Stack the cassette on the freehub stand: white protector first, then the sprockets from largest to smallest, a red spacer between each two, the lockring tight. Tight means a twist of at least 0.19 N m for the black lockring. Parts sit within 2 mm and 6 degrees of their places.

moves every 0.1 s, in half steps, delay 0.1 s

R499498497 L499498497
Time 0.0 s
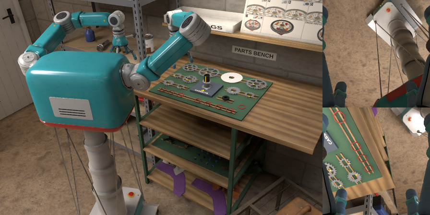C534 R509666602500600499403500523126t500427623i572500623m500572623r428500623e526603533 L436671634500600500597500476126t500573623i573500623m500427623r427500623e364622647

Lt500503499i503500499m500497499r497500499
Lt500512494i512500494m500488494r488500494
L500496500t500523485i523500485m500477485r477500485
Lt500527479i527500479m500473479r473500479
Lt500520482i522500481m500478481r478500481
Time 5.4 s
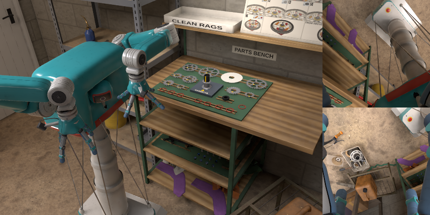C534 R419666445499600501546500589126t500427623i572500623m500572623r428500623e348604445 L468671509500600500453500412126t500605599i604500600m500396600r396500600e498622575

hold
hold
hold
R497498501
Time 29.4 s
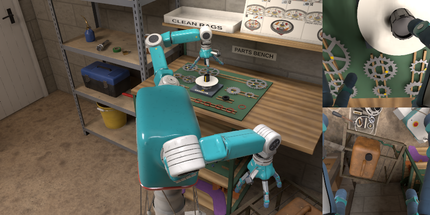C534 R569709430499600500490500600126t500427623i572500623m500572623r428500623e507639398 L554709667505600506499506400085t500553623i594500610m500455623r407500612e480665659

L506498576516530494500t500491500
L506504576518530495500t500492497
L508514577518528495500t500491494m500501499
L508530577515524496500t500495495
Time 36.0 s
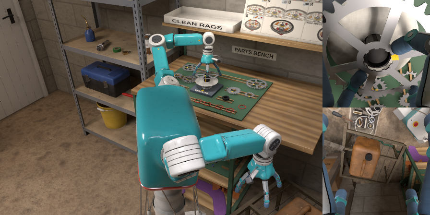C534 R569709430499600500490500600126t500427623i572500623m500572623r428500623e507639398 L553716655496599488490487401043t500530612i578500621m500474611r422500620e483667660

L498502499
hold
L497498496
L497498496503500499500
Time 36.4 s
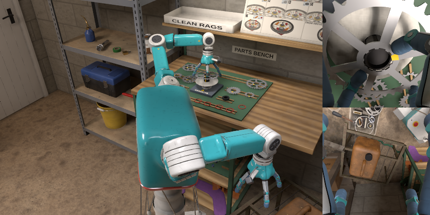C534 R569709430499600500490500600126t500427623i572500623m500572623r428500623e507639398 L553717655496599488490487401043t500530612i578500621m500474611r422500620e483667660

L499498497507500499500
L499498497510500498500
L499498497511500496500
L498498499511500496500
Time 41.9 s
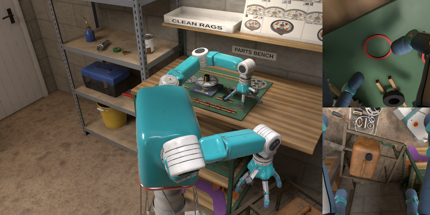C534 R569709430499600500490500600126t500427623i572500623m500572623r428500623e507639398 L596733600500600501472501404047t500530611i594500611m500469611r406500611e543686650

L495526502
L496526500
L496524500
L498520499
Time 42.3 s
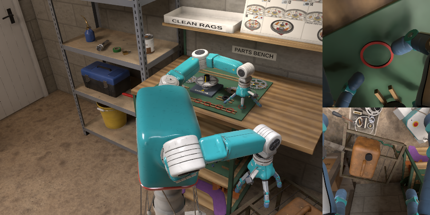C534 R569709430499600500490500600126t500427623i572500623m500572623r428500623e507639398 L595739601500600501472501404047t500530611i594500611m500469611r406500611e543689650

L500510500
hold
hold
Lt500496500m500505500
hold
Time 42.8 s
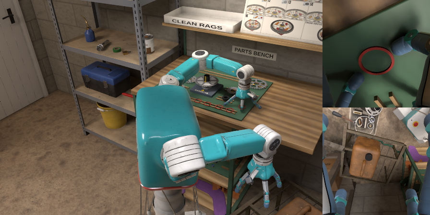C534 R569709430499600500490500600126t500427623i572500623m500572623r428500623e507639398 L595741600500600501472501404047t500530611i594500611m500469611r406500611e543690651

Lm500505500
Lt500495500m500505500
Lt500494500m500505500
Lm500505500
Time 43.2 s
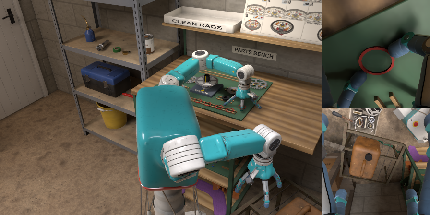C534 R569709430499600500490500600126t500427623i572500623m500572623r428500623e507639398 L595741601500600501472501404038t500526611i594500611m500474611r406500611e543690651

Lt500499499i502500498m500503498r498500498
Lt500498498i499500500m500507496r501500500
L498494499i497500502r503500502
L498480499t500497498i496500503r504500503
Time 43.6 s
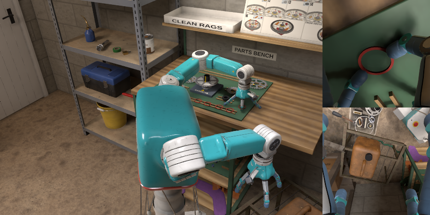C534 R569709430499600500490500600126t500427623i572500623m500572623r428500623e507639398 L595741601500600501472501404035t500524611i593500612m500475611r407500612e543690651

L495462506t500496498i498500502m500506498r503500502
L488448516
L472444531i500500499
L456444550
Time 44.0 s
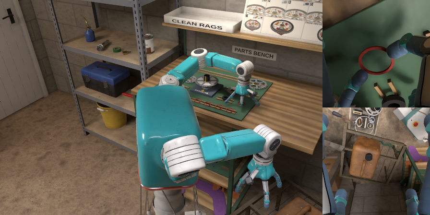C534 R570709430499600500490500600126t500427623i572500623m500572623r428500623e507639398 L594734602500600501473501404035t500525611i587500616m500476611r415500617e541687651

L447444565i498500501r497500498
L443446568i494500503r497500498
L443448568
L443448568499500502500i494500503
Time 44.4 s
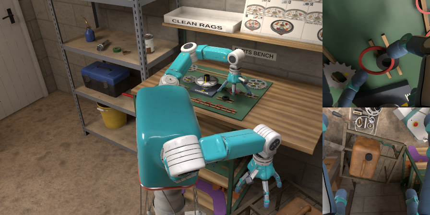C534 R569709430499600500490500600126t500427623i572500623m500572623r428500623e507639398 L584723615501600501472501404035t500525611i585500617m500476611r415500618e527680659

L442454570
L439464573
L435478575
L434490577
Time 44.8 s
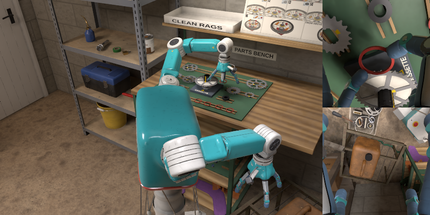C534 R569709430499600500490500600126t500427623i572500623m500572623r428500623e507639398 L571714630500600500472500404035t500525611i580500619m500476611r415500617e508674663

L437496576
L440496575
L451500561
L465508541e456492490
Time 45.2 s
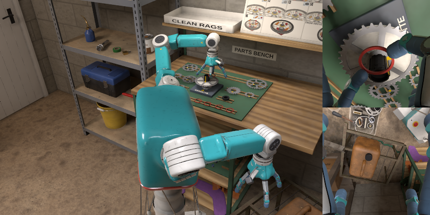C534 R569709430499600500490500600126t500427623i572500623m500572623r428500623e507639398 L558713647500600500472500404035t500525611i579500620m500476611r415500617e487667661

L481510522
L494504508
hold
hold
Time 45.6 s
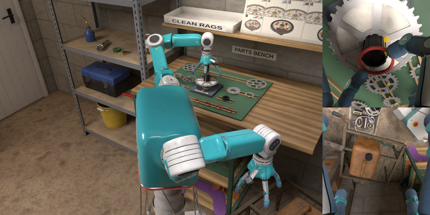C534 R569709430499600500490500600126t500427623i572500623m500572623r428500623e507639398 L553715653500600500472500404035t500525611i579500620m500476611r415500617e481666660

L501506503
L501512507
L500512504
L500512500
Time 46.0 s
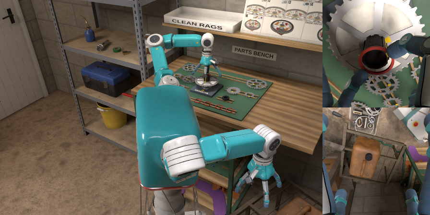C534 R569709430499600500490500600126t500427623i572500623m500572623r428500623e507639398 L553716654500600501472501404035t500525611i579500620m500476611r415500617e481666660

L498520499
L500528500
L500530500
L500526500
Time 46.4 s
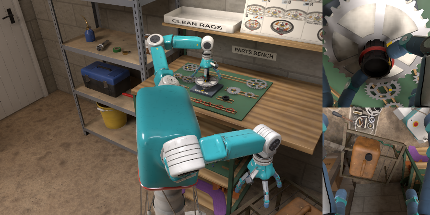C534 R569709430499600500490500600126t500427623i572500623m500572623r428500623e507639398 L553721654500600501472501404035t500525611i579500620m500476611r415500617e481666660

L498514499
L498504499
hold
hold
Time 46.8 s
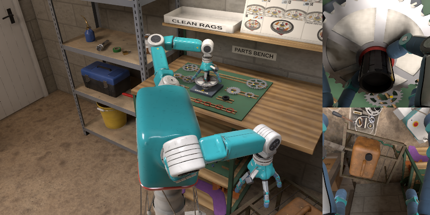C534 R569709430499600500490500600126t500427623i572500623m500572623r428500623e507639398 L553725654500600501472501404035t500525611i579500620m500476611r415500617e481666660

L500496500t500497499m500504498r499500499
Lt500499500m500502500
L500496500t500501500m500499500r499500500
Lt500503500m500498500
L498492499t500504500m500496500r498500499
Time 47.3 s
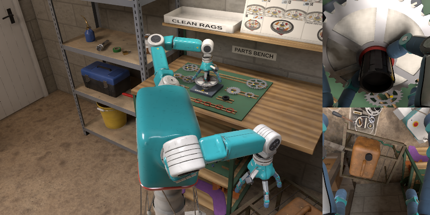C534 R569709430499600500490500600126t500427623i572500623m500572623r428500623e507639398 L553725654500600501472501404036t500525611i579500620m500476611r416500618e481666660

L498486499t500506501i507500496m500493501r494500496
L500472500i512500493r492500494
L500458500i512500492r492500493
L500448500i510500493r494500495
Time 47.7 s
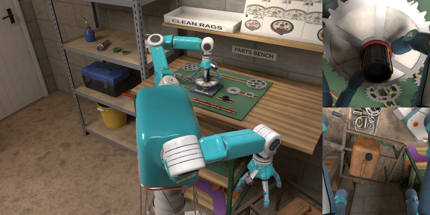C534 R569709430499600500490500600126t500427623i572500623m500572623r428500623e507639398 L553721654500600501472501404048t500531612i587500615m500470612r410500614e481666660

L499448502i507500495r494500495
L498466499r494500495
Lr497500497
hold
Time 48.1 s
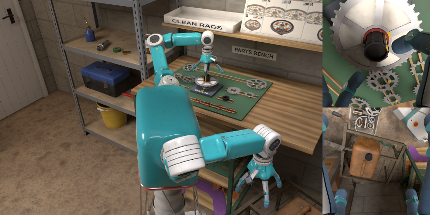C534 R569709430499600500490500600126t500427623i572500623m500572623r428500623e507639398 L553712654500600501472501404049t500531612i596500609m500469612r405500609e481666660

Lr499500499
Lr499500499
hold
B500500496
B500500486
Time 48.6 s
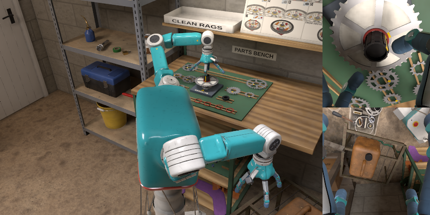C534 R569709430499600500490500600126t500427623i572500623m500572623r428500623e507639398 L553712654500600501472501404049t500531612i596500609m500469612r404500609e481666660

B499500476
B499499476
hold
hold
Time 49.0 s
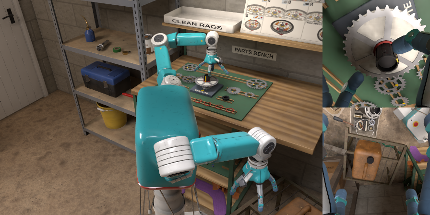C534 R564709426499600500495500600126t500427623i572500623m500572623r428500623e501639397 L560712651500600501467501405049t500531612i596500609m500469612r404500608e488666660

hold
L497496501
hold
hold
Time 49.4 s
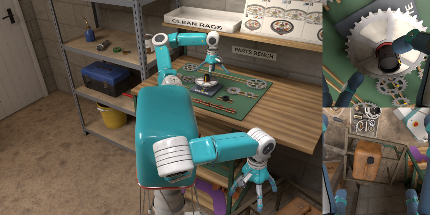C534 R564709426499600500496500600126t500427623i572500623m500572623r428500623e500639397 L560712651500600501467501406049t500531612i596500609m500469612r404500608e489666660

hold
hold
Lt500503503m500497503 B500500500
L500496500t500503502
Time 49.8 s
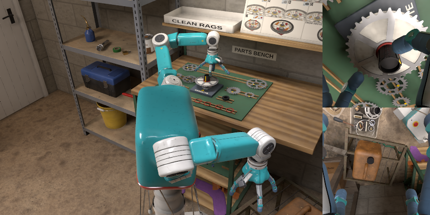C534 R564709426499600500496500600126t500427623i572500623m500572623r428500623e500639397 L560712651500600501467501406049t500531612i596500609m500469612r404500608e489666660

L500494500
L502494501
L515492501503504499500
L533490500504508495500
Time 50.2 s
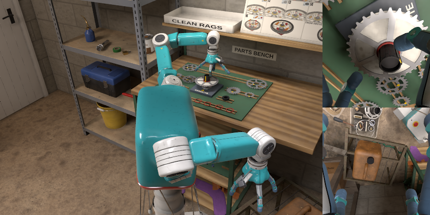C534 R564709426499600500496500600126t500427623i572500623m500572623r428500623e500639397 L561712651500600501467501406055t500534614i596500609m500466615r404500608e489666660

L564494500510514494500
L589498500513520491500
L604506501515524492500
L606510500518524491500
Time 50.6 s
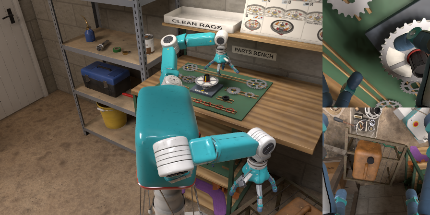C534 R564709426499600500496500600126t500427623i572500623m500572623r428500623e500639397 L576711651506600508456510411055t500534614i596500609m500466615r404500608e501670663

L602524500515520492500
L599536501512516494500
L597546502511514496500e584534483
L597548502512514494500e577530477
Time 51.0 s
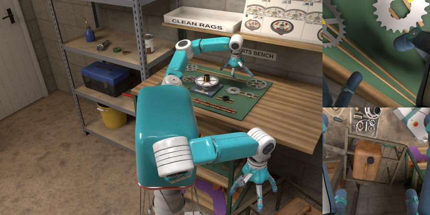C534 R564709426499600500496500600126t500427623i572500623m500572623r428500623e500639397 L599717651512598517445520419055t500534614i596500609m500466615r404500608e522678661

L595548501512514494500e573530473
L590546503509512495500
L574538507505510498500
L554532513499508502500
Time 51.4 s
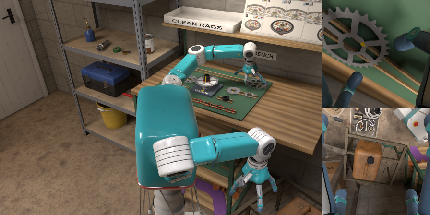C534 R564709426499600500496500600126t500427623i572500623m500572623r428500623e500639397 L620728652516596522438527426055t500534614i596500609m500466615r404500608e539685655

L539524521487504509500
L530518525477500516500
L522514524474500517500
L516510523477500516500
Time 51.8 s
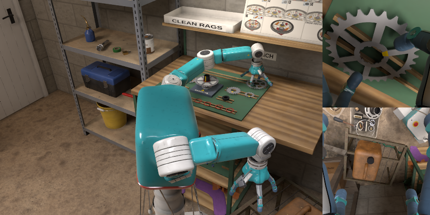C534 R564709426499600500496500600126t500427623i572500623m500572623r428500623e500639397 L628734656508599510434513426055t500534614i596500609m500466615r404500608e550689647

L509506518483500512500
L503502508
hold
hold
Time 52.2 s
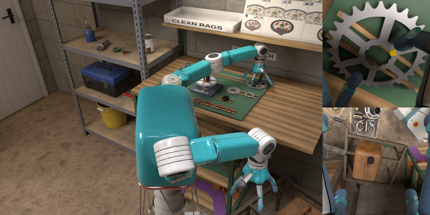C534 R564709426499600500496500600126t500427623i572500623m500572623r428500623e500639397 L630736658501600500433500426055t500534614i596500609m500466615r404500608e560690637

hold
L499506502500498500500
L499514502
L497516501500498500500
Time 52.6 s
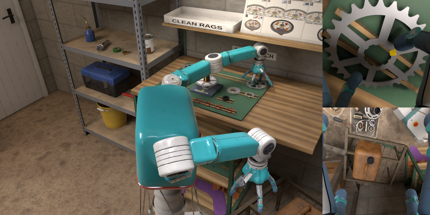C534 R564709426499600500496500600126t500427623i572500623m500572623r428500623e500639397 L630737658501600500434501425055t500534614i596500609m500466615r404500608e560690637

L497512501
hold
hold
hold
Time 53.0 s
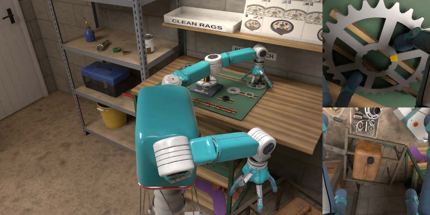C534 R564709426499600500496500600126t500427623i572500623m500572623r428500623e500639397 L629739659501600500434501425055t500534614i596500609m500466615r404500608e560692638

Lt500493497m500505496
hold
hold
Lt500503501m500504499
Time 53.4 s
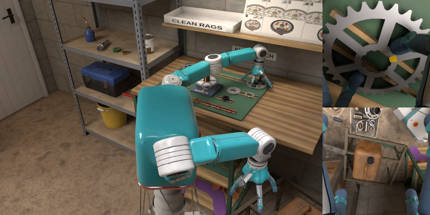C534 R564709426499600500496500600126t500427623i572500623m500572623r428500623e500639397 L629739659501600500434501425046t500529612i596500609m500470612r404500608e560692638

Lt500505502m500505499
Lt500504502m500501500
Lt500498500m500504498r501500501
Lt500496499i498500502m500504498r504500504
Lt500494497i496500503m500506498r505500504
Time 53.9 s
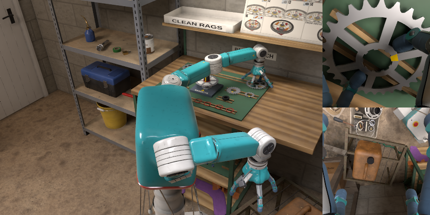C534 R564709426499600500496500600126t500427623i572500623m500572623r428500623e500639397 L629739659501600500434501425046t500532614i596500609m500473611r404500609e560692638

Lt500496497i496500503r505500504
L498492499503500499500i497500502
L497482496504500497500t500498499i495500503m500506498r504500503
L493474492511500492500i495500503r504500503
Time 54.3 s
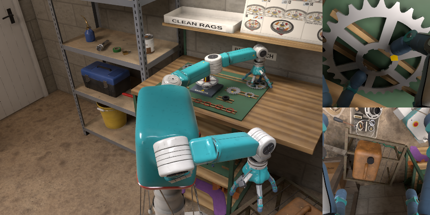C534 R564709426499600500496500600126t500427623i572500623m500572623r428500623e500639397 L629739659501600501434501425043t500530612i591500612m500473611r409500613e559691638

L489472486520500485500i496500503m500506497
L483474481524500483500
L478470472524500483500
L465466472518498486500
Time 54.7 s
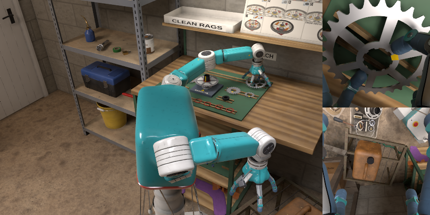C534 R564709426499600500496500600126t500427623i572500623m500572623r428500623e500639397 L628734656510599514435517426043t500530612i587500615m500474611r413500615e550689648

L444460478506492492500
L426456489497488496500
L413454496488484501500
L407452500485482504500
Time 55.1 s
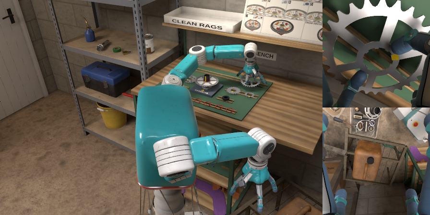C534 R564709426499600500496500600126t500427623i572500623m500572623r428500623e500639397 L617726652516596522441527424043t500530612i586500616m500474611r413500616e538684656

L407452500485482504500
L406454502484482506500
L404456501484480506500
L404462501486478506500
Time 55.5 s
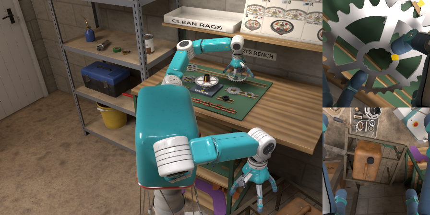C534 R564709426499600500496500600126t500427623i572500623m500572623r428500623e500639397 L596717652511598513452517414043t500531612i586500616m500474611r413500616e521677662

L404474501483476507500
L406484502480474508500
L405492503481472511500
L405496503481472511500
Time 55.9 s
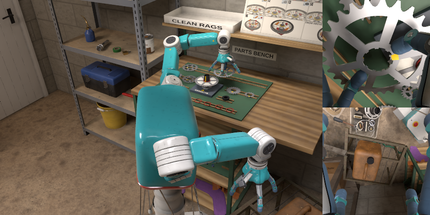C534 R564709426499600500496500600126t500427623i572500623m500572623r428500623e500639397 L576712652505600502467504406043t500531612i586500616m500474611r413500616e502670663

L408496502483472512500e420474482
L422502500486478511500e433482481
L449512500490486506500e455490487
L473516500
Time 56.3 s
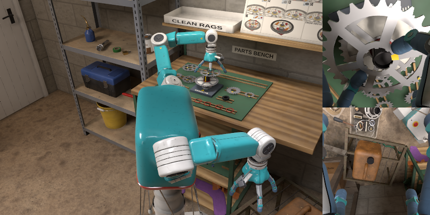C534 R564709426499600500496500600126t500427623i572500623m500572623r428500623e500639397 L556712653498600490487490401043t500531612i586500616m500474611r413500616e485664659

L490510502499498502500
L497504501
hold
hold
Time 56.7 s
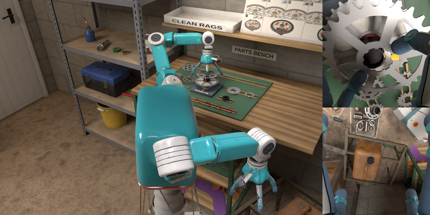C534 R564709426499600500496500600126t500427623i572500623m500572623r428500623e500639397 L553715653496599488490488401043t500530612i586500616m500474611r413500616e482664658

hold
L501500507498500499500
L500504513497500501500
L501506512497500501500
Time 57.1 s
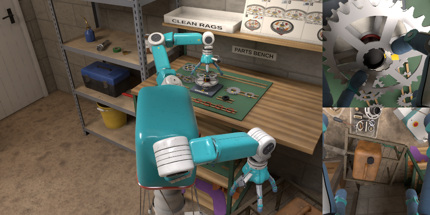C534 R564709426499600500496500600126t500427623i572500623m500572623r428500623e500639397 L553715653497599488490488401043t500530612i586500616m500474611r413500616e482664658

L500504504m500506497r501500500
L500504500
L498502499
L498500499
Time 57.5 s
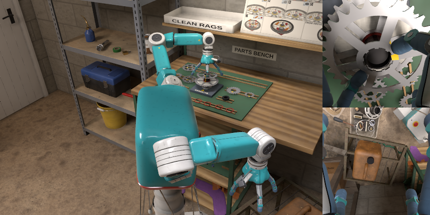C534 R564709426499600500496500600126t500427623i572500623m500572623r428500623e500639397 L553717655496599487490486401043t500531612i586500616m500474610r414500616e483664658

L497498496
L497498496503500499500
L499498497508500497500
L499498497511500496500
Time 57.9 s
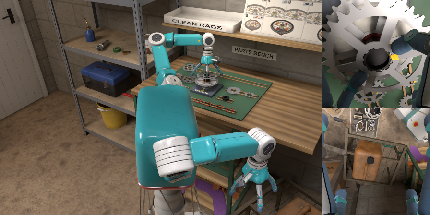C534 R564709426499600500496500600126t500427623i572500623m500572623r428500623e500639397 L553717655496599487490487401043t500530612i586500616m500474610r414500616e483664658

L499498497511500496500
L498498499511500496500
L500498500510500498500
L500498500507500499500
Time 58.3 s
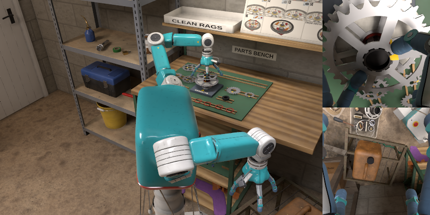C534 R564709426499600500496500600126t500427623i572500623m500572623r428500623e500639397 L553717654499600495490495401043t500530612i586500616m500474611r414500616e481663658

hold
hold
hold
L498510499
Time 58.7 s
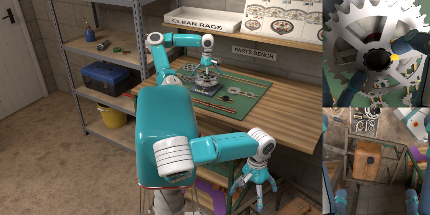C534 R564709426499600500496500600126t500427623i572500623m500572623r428500623e500639397 L553718655499600499490499401043t500531612i586500616m500474610r414500616e481663657

L498524499
L500532500
L500530500
L498516499
